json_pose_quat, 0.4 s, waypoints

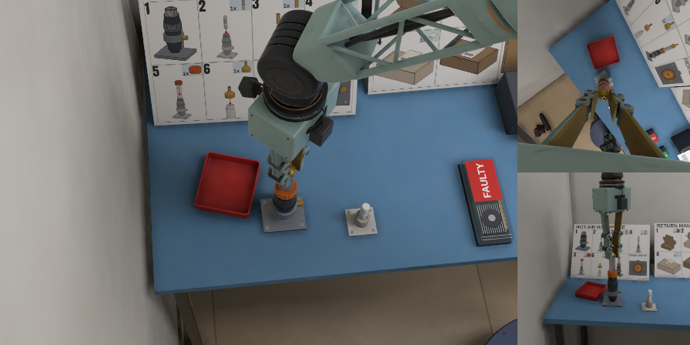R 682 -378 227, 0 0 -100, -67 -74 0, 26. Camera 792 142 1362, -5 -41 -91, -99 10 1
{"arm": {"position": [0.682, -0.378, 0.227], "rotation": [0.000, 0.933, -0.360, -0.001], "gripper": 0.026}}

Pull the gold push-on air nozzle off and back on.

{"arm": {"position": [0.682, -0.378, 0.215], "rotation": [-0.001, 0.932, -0.362, -0.001], "gripper": 0.000}}
